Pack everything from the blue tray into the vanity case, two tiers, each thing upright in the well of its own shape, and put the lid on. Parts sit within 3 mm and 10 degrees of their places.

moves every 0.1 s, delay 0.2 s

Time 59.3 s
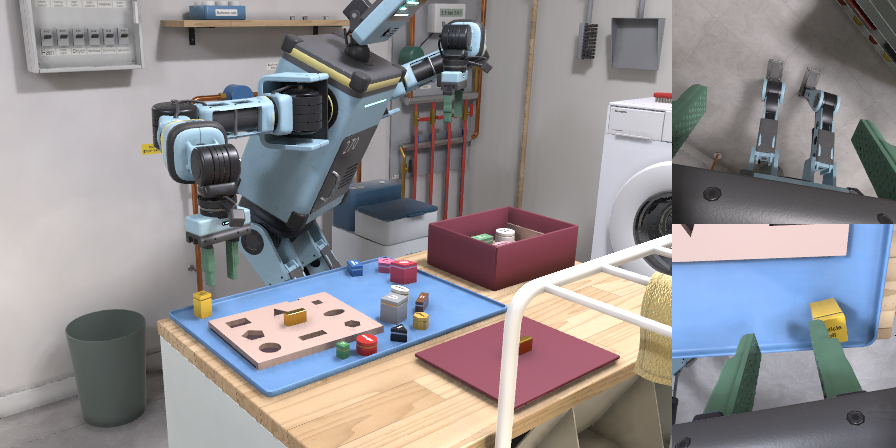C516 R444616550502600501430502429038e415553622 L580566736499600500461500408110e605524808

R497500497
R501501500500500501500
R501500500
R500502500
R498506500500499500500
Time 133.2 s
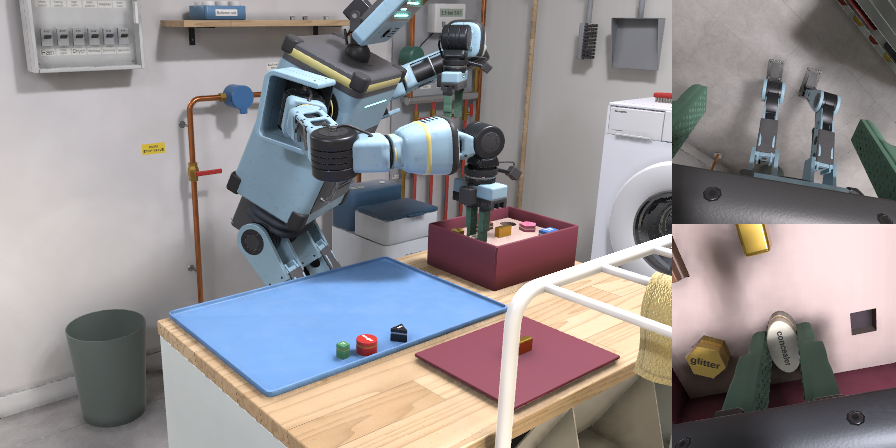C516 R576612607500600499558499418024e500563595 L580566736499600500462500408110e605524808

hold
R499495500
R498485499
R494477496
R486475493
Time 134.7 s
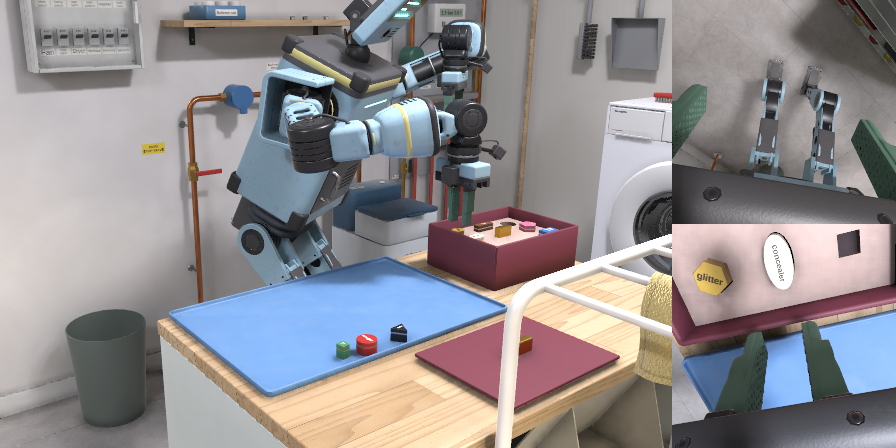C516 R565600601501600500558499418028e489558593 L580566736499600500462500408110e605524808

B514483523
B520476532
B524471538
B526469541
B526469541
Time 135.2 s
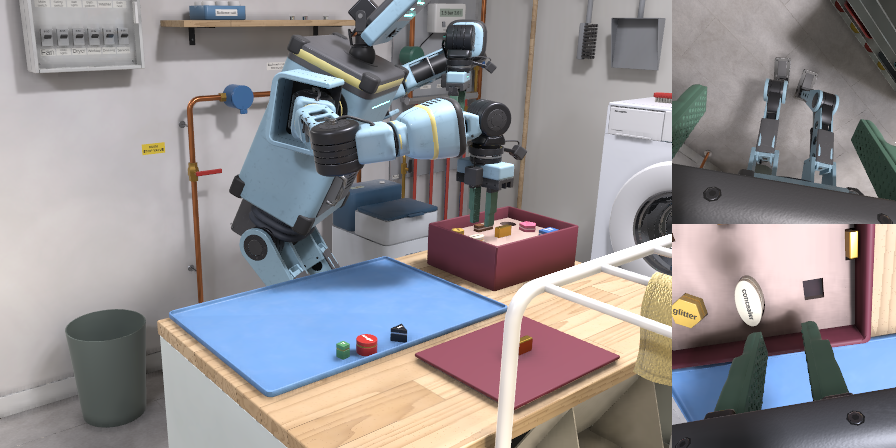C516 R582600597501600500565499424028e507558581 L584566732499600500470500405110e602524806

B525471540
B522475535
B517480527
B511487517
B504495508
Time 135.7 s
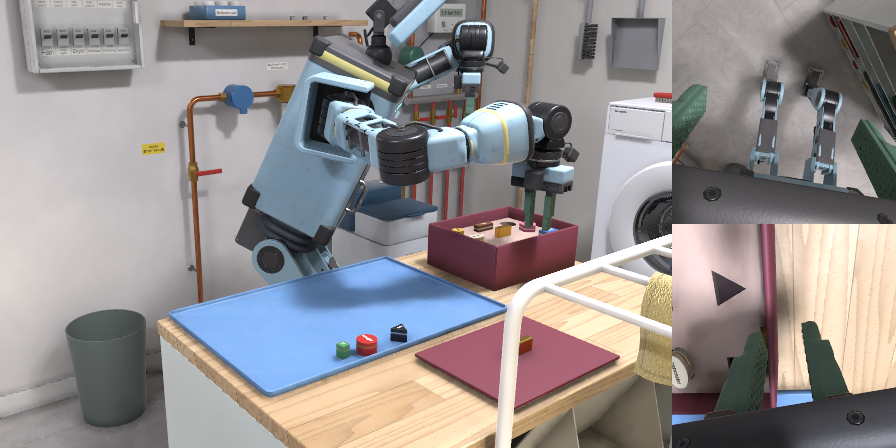C516 R608600592500600500575500434028e535558567 L591566726499600500484500401110e598524803

hold
hold
hold
hold
hold
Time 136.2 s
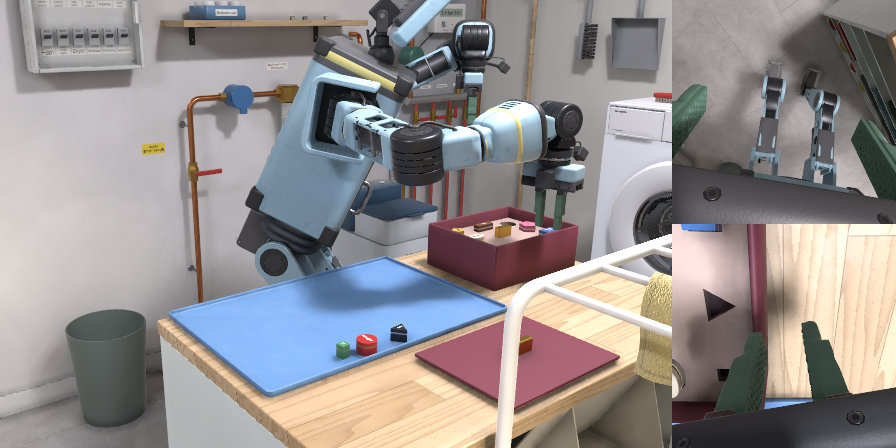C516 R609600593501600500576499435028e538558566 L591566727499600500485500401110e597524803

hold
hold
R490500491
R479501481500501500500
R466504470500502500500
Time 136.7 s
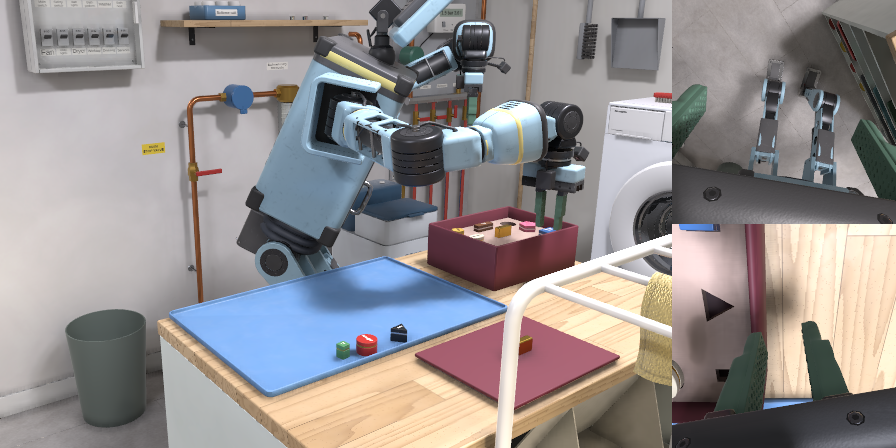C516 R608600591501600500576499435028e536558565 L591566727499600500485500401110e598524803

R458508464500502500505
R455511461500502500500
R455512461500502500500
R454512460500503500500
R454512460500503501507
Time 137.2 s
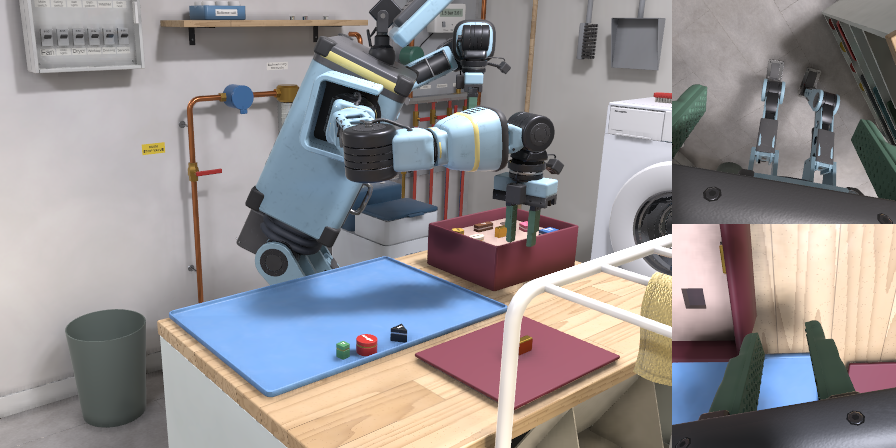C516 R587605572501600500573499432033e510554560 L591566727499600500485500401110e598524803

R454512460500502501500
R455512460500502500500
R454512460500502500500e460488510
R454512460500502500500e467491510
R455512460500503500500e471494510
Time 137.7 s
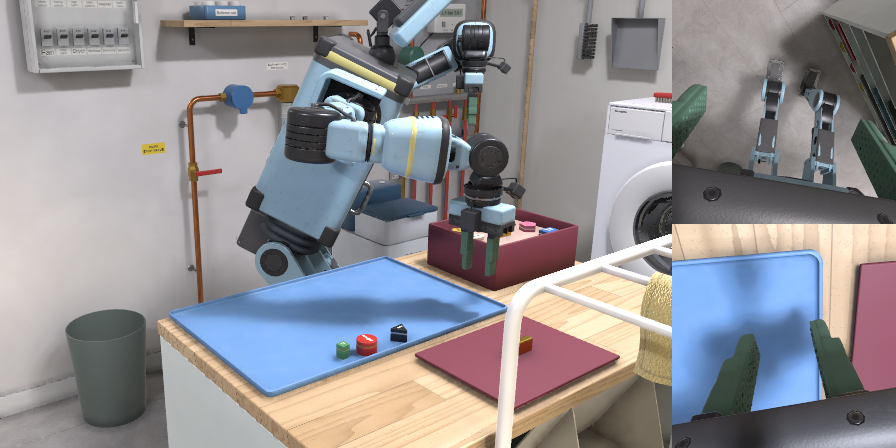C516 R561612551501600500570499429040e485547563 L591566727499600500485500401110e598524803

R455512460500503500500
R454513461500502500500
R456512462500502500500
R463510468500502500500
R472507475
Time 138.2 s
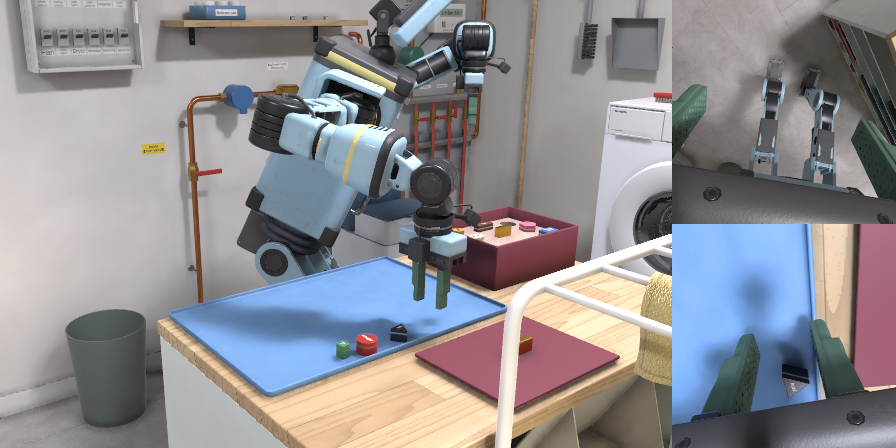C516 R537619529501600501567500426040e473543568 L591566727499600500485500401110e598524803

R485504487499501500500
R496501496
hold
hold
hold
hold
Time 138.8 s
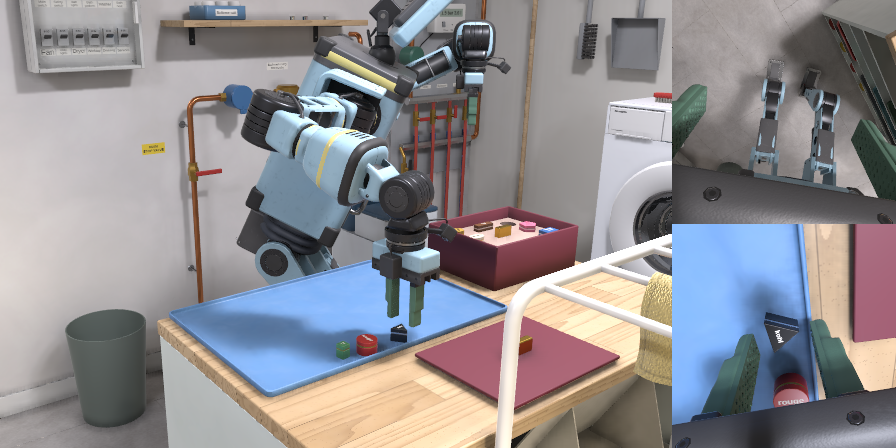C516 R529621523501600500566499425040e471542569 L591566727499600500485500401110e598524803

hold
R500500501
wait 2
R500500500
hold
R499503500500499501500
R498507499500497501500
R498510498500497500500e501505499
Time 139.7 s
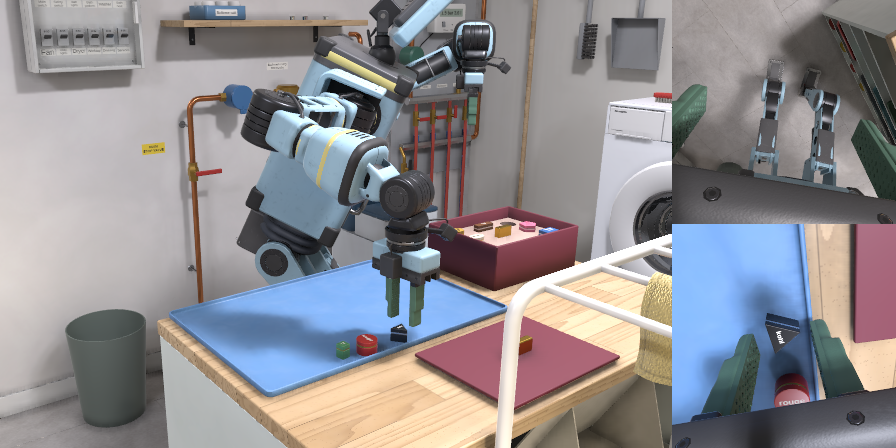C516 R529621523501600500566499425040e471542569 L591566727499600500485500401110e598524803

R499510499
R500508500
R500507500
R500506500
hold
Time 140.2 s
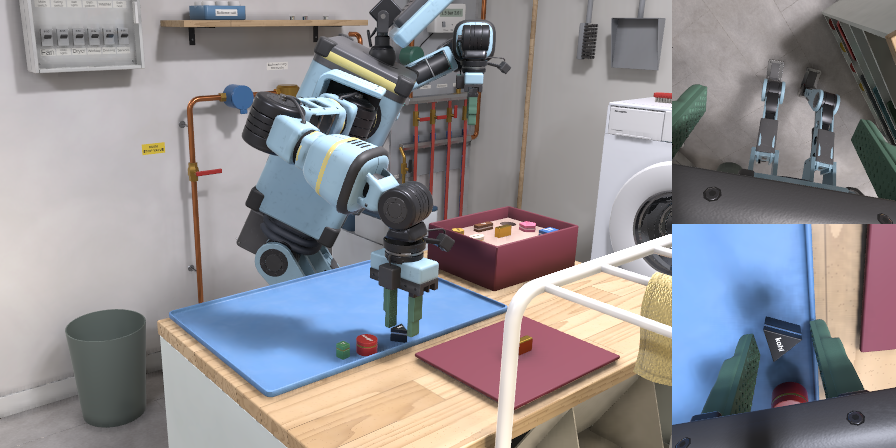C516 R528626522501600500568499427040e472544569 L591566727499600500485500401110e598524803

R500501500
R500500500500499500479
hold
hold
hold
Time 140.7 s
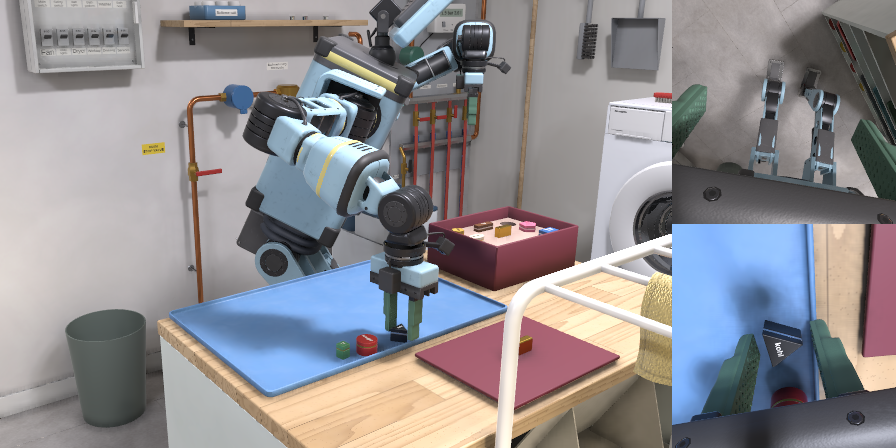C516 R528627522501600500569499427026e472544569 L591566727499600500485500401110e598524803

hold
hold
R504486504500501500500
R509473511
R520468524500501500500
R531471536501502500500e502499499
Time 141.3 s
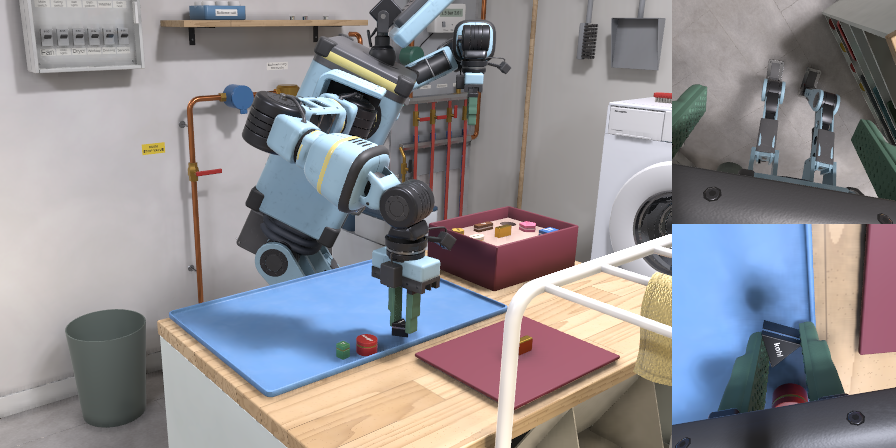C516 R530621525501600500568499427024e471543569 L591566727499600500485500401110e598524803

R538476543501502500500e507503496
R541481545500502500500e514503493
R542484547500503500500e519505491
R542487548501503500500e524509489
R543488548501502500500
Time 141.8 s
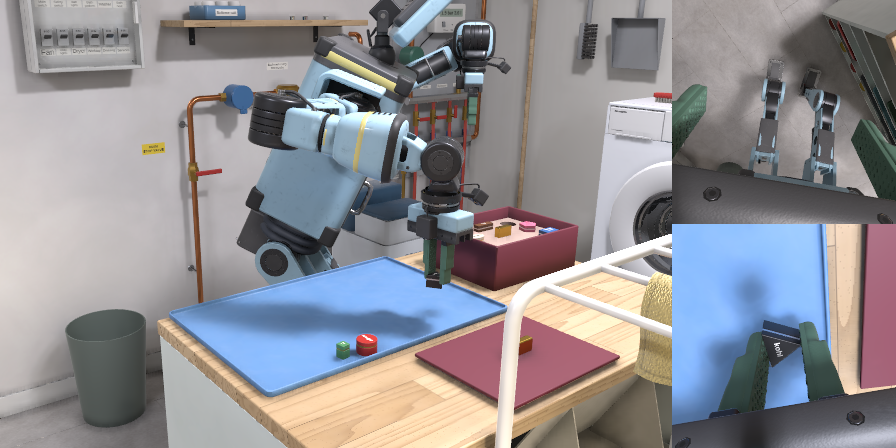C516 R550608547501600500565499424024e476543567 L591566727499600500485500401110e598524803

R543489548500502500500
R542490549500503500500
R542490549501503500500
R542490548501502500500
R543491548500502500500
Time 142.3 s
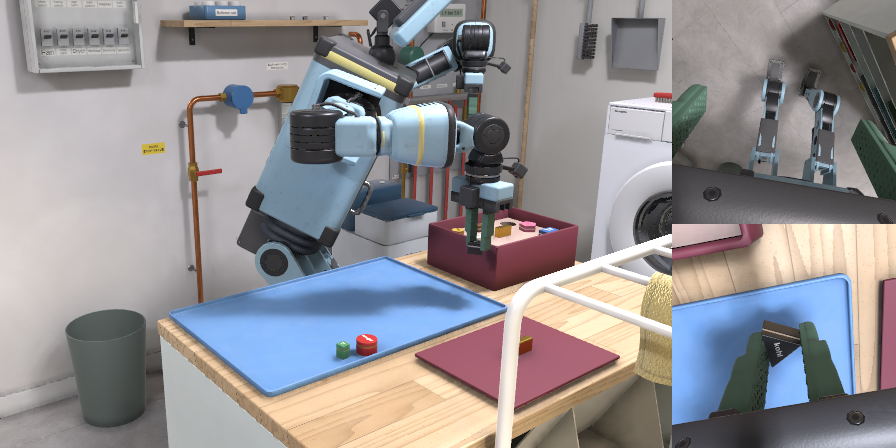C516 R573602574501600500561500421024e497550561 L591566727499600500485500401110e598524803

R543494548500503500500
R542498548500503500500e560513507
R539505544500502500500e555511511
R534512538500502499500e545510512
R521519525
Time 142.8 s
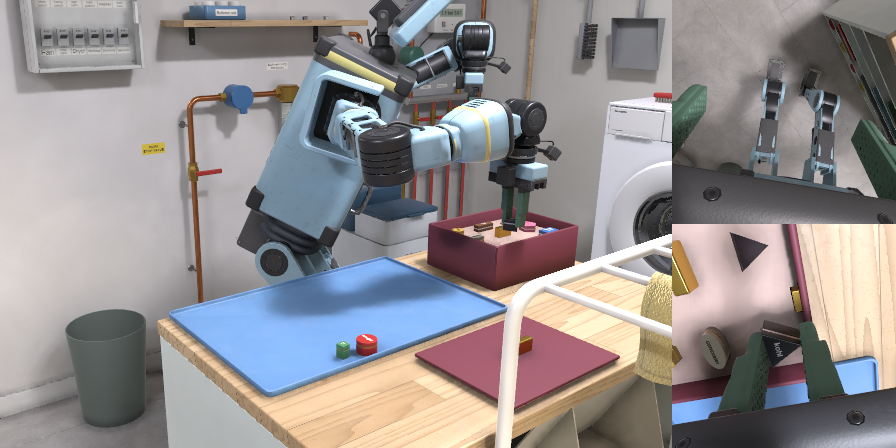C516 R596600599500600500558500418024e529558563 L591566727499600500485500401110e598523803

R510520512
R503514504
hold
hold
hold
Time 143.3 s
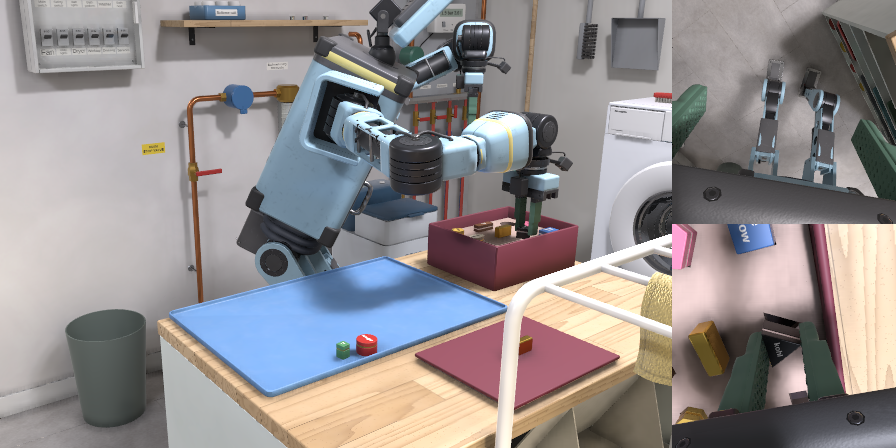C516 R602607606501600500557499418024e537562566 L591566727499600500485500401110e598524803

R500501500
R500504500
R500506500
R500505500
R500505500
R500505500
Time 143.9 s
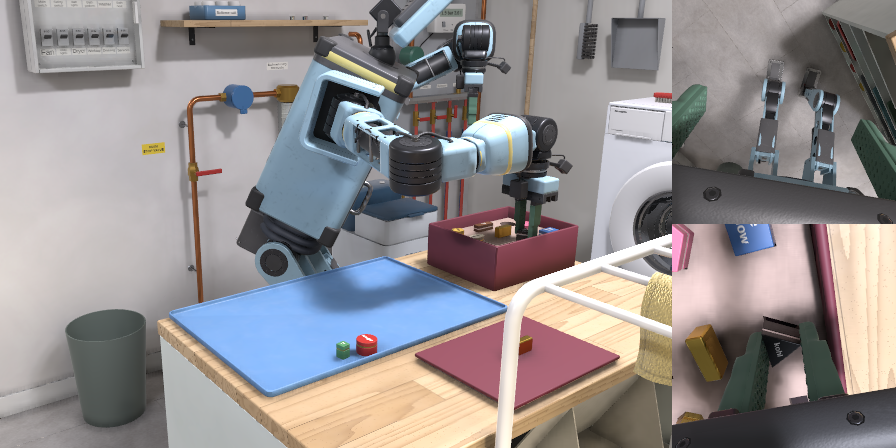C516 R602609606501600500557499418024e536563566 L591566727499600500485500401110e598524803

R500505500
R500506500
R500506500
hold
hold
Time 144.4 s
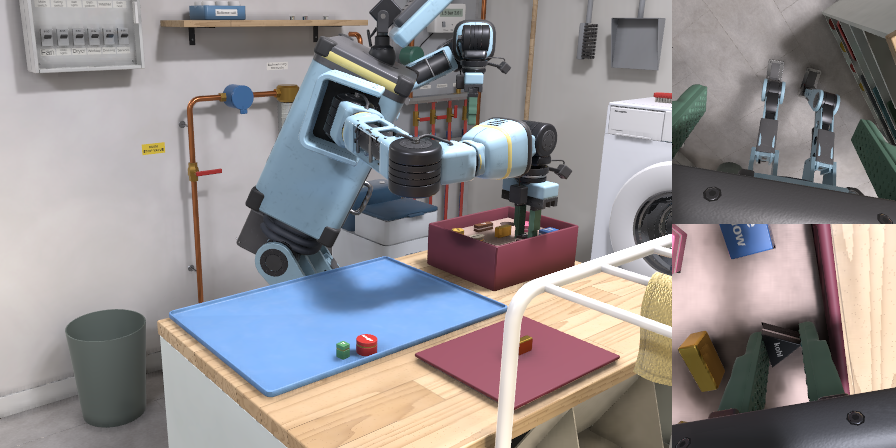C516 R602612606501600500557500418024e536564566 L591566727499600500485500401110e598524803

R500501500500500500510
R500501500500500500507
hold
hold
R500497500
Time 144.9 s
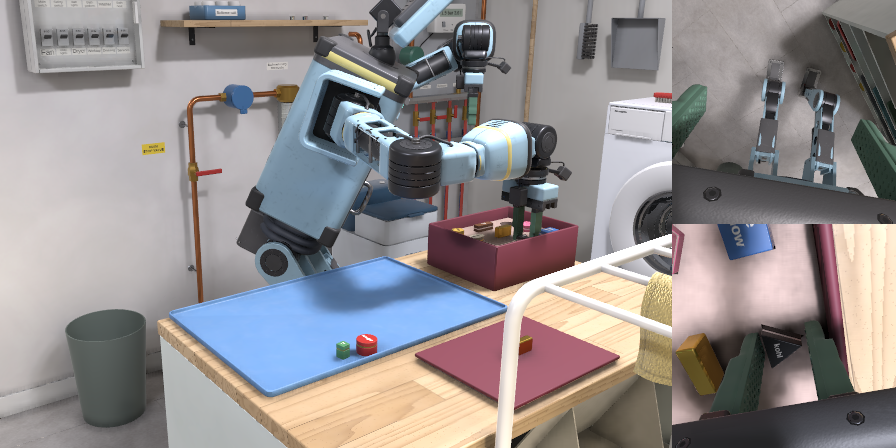C516 R602612606501600500557499418031e536564566 L591566727499600500485500401110e598524803

R500484499
R499471499
R494470495
R488476487
R478488475
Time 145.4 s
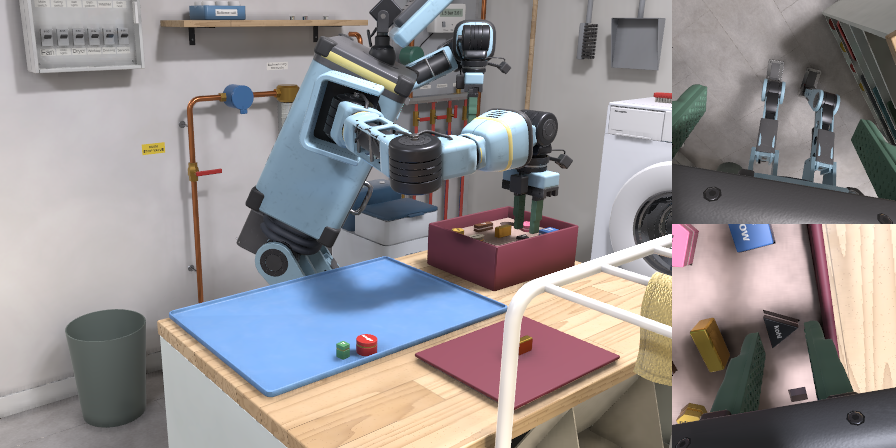C516 R601603605501600500557499418031e536561565 L591566727499600500485500401110e598524803

R468499465500500501505
R461507459
R459509457500501500500
R458510456
R459510456500501500506
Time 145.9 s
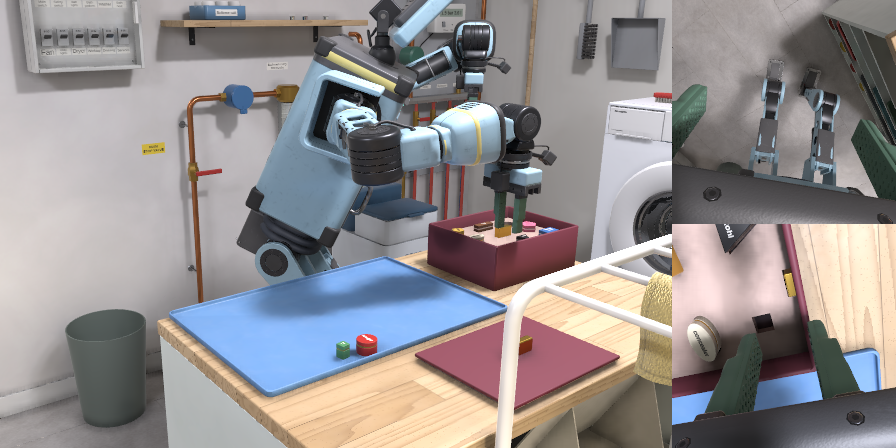C516 R584602587501600500556500417036e511555560 L591566727499600500485500401110e598524803

R459511456
R458511456e452485509
R458511456e458487511
R459510456500501500507
R458511456
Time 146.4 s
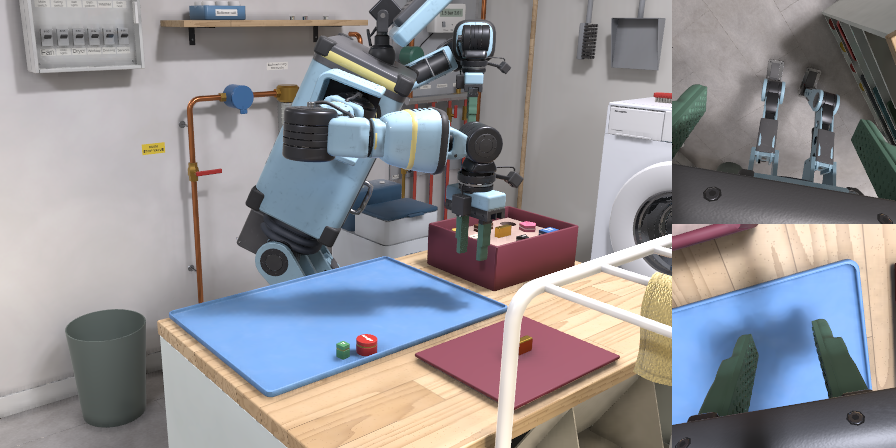C516 R561608563501600500556500417042e484546564 L591566727499600500485500401110e597523803

R459511456
R459511456
R459510456500501500500
R459510456e486499508
R458511456e489503506
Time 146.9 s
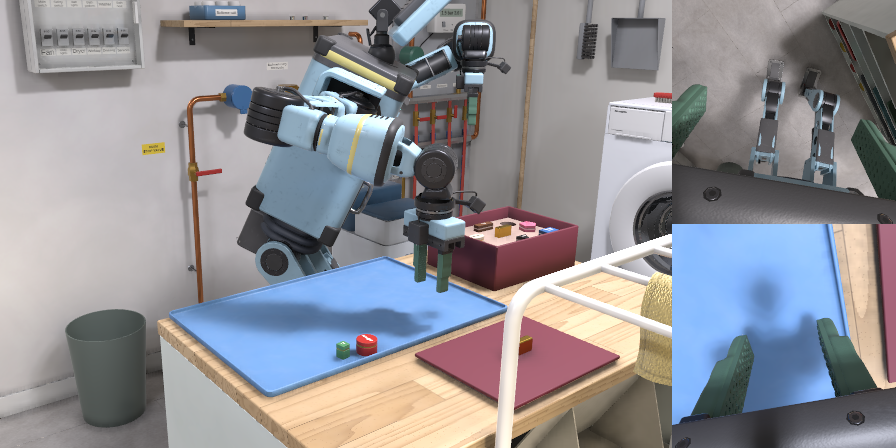C516 R539614539501600501554500416049e470540570 L591566727499600500485500401110e597523803

R459511456e494503503
R460509457499501500500e497503501
R467509465
R475507474
R487503486
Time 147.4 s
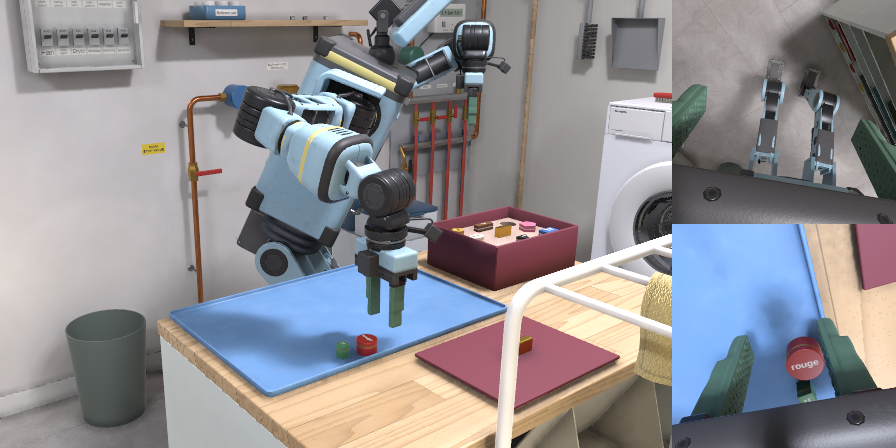C516 R517620516501600500553500415049e467542571 L591566727499600500485500401110e598524803

hold
R500500500
hold
R500501500
R499505499
R498509499
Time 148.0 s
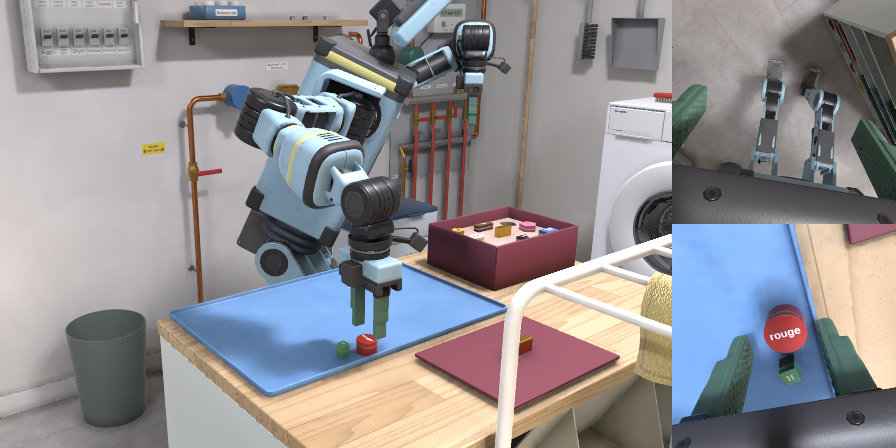C516 R514621513501600500553500415049e468542571 L591566727499600500485500401110e598524803

R499510499
R500509499
R500508500
R500507500
R500505500
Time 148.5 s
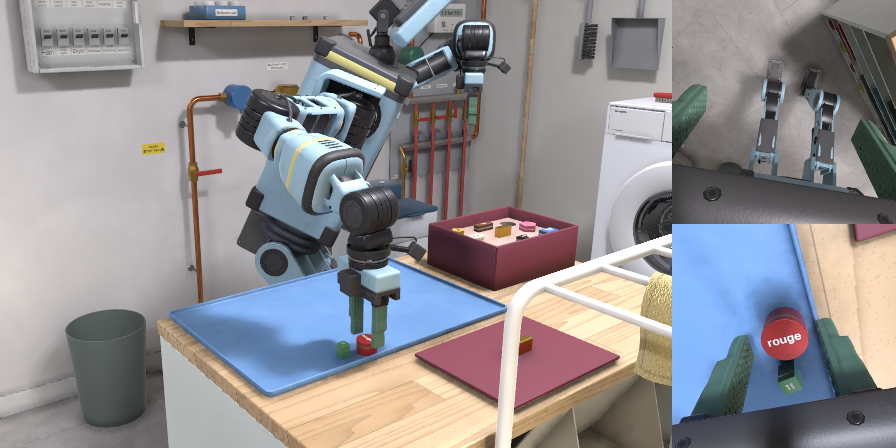C516 R513625512501600500553500415049e469543570 L591566727499600500485500401110e598524803

hold
hold
R500499500500500500479
hold
R500500500
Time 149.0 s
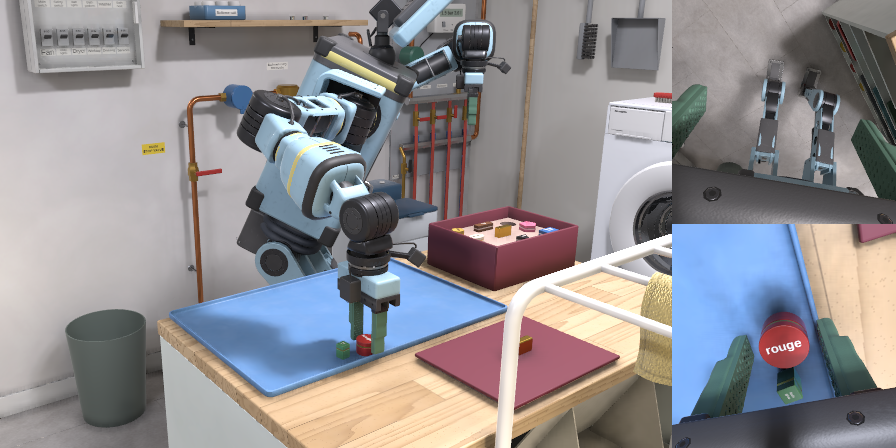C516 R513627512501600500553500416049e470544570 L591566727499600500485500401110e598524803

hold
hold
hold
R501484502
R504468505e491493506
R510460515e488491508
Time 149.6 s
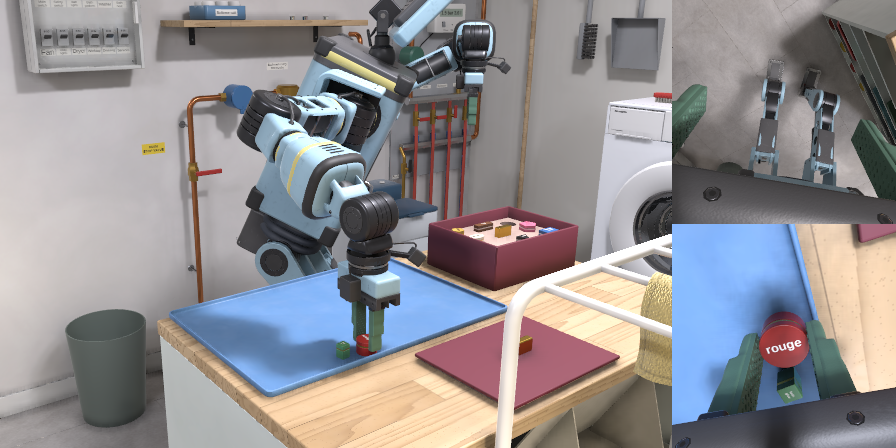C516 R513624512501600500553500416034e469543570 L591566727499600500485500401110e598524803

R518461527e488490509
R525468538e490489508
R530477545e495491505
R533484549e499494502
R534490550501499500500e502498499
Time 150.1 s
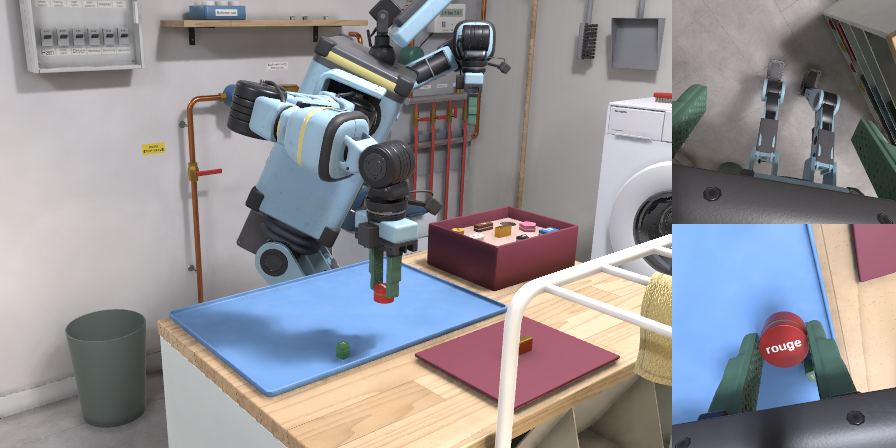C516 R524606528501600500553499415034e463537575 L591566727499600500485500401110e598524803

R535494551e506500496
R536497552e512502492
R536499552e517504489
R535499551e521507487
R535499551501499500500e527510485
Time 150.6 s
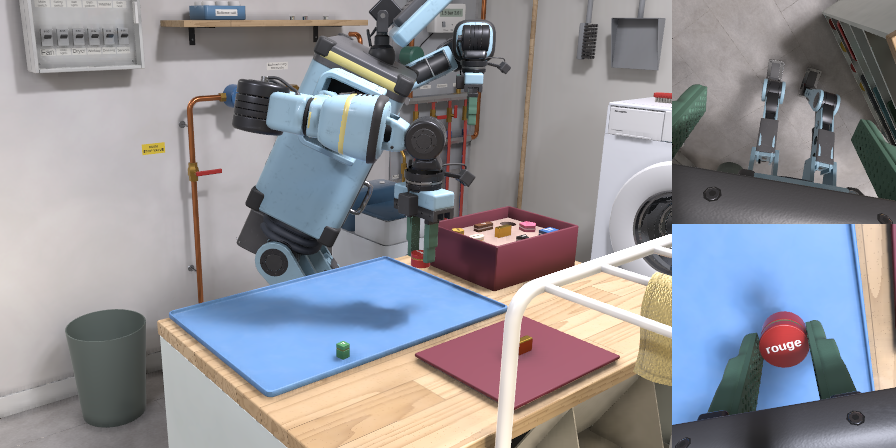C516 R543602556501600500554499416034e468537572 L591566727499600500485500401110e598523803

R535499552e533514483
R535499552
R535498551
R535499551
R535499551500499500500
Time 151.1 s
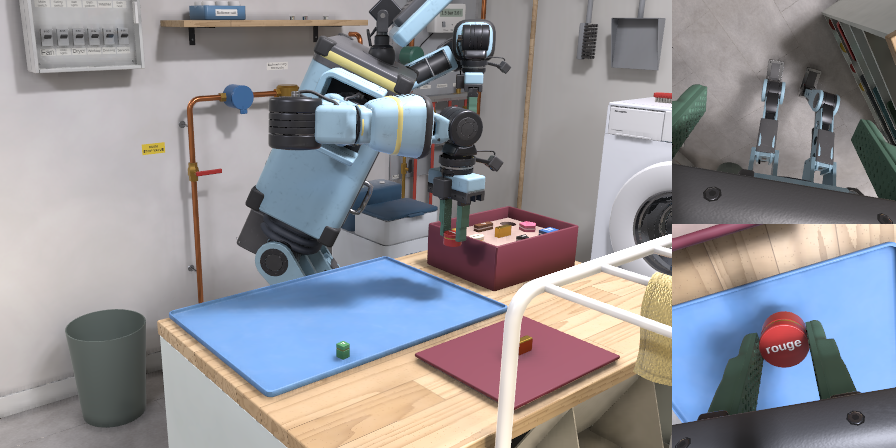C516 R562601584501600500555500416034e487545563 L591566727499600500485500401110e598524803

R535499551
R535499551
R535499552e570524508
R535500552501499500500
R534501551
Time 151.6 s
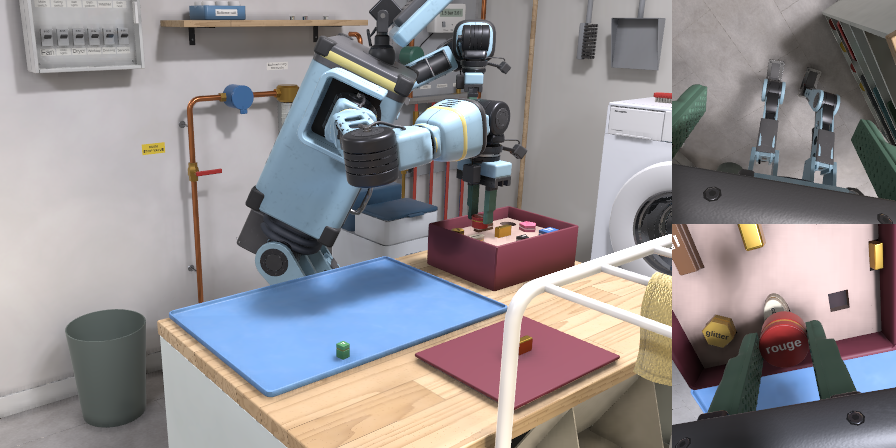C516 R581600612500600500556500417034e523560562 L591566727499600500485500401110e598524803

R534503551
R533506549e556504529
R530510544500499499500e546499528
R520514530
R511516516
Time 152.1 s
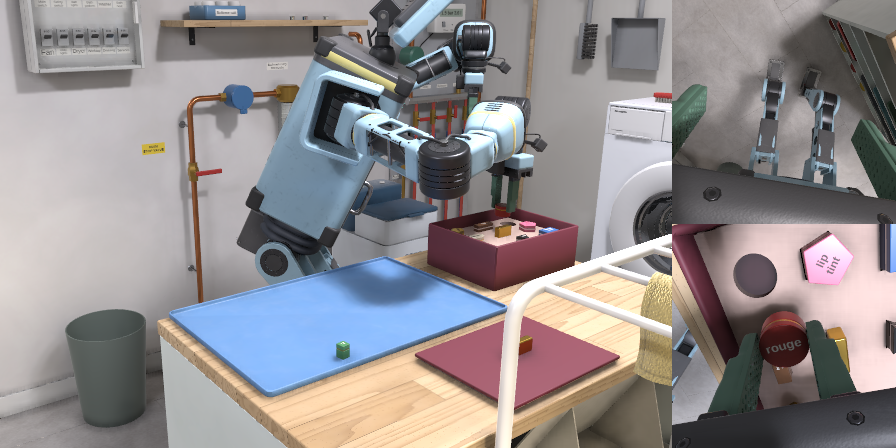C516 R599603638500600500557500418034e556565576 L591566727499600500485500401110e598524803

R504511506
hold
hold
hold
R500501500
R500504500
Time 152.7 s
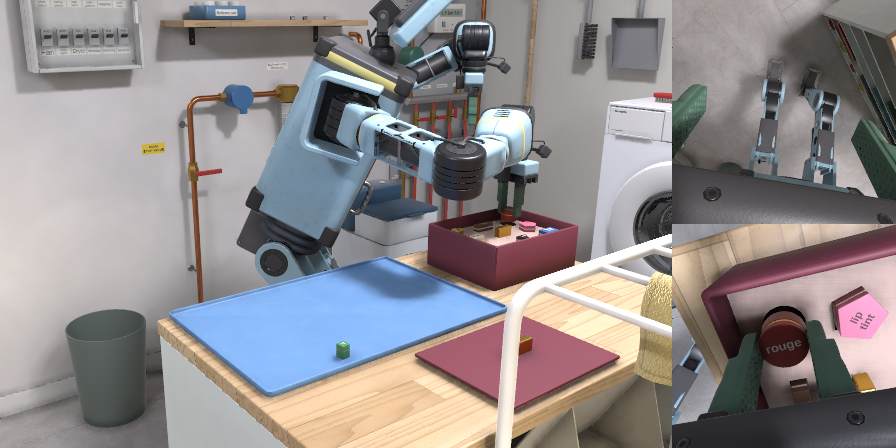C516 R602607643501600500557500418034e559567579 L591566727499600500485500401110e598524803

R500506500499500500500
R500505500
R500505500
R499505500
R499505499
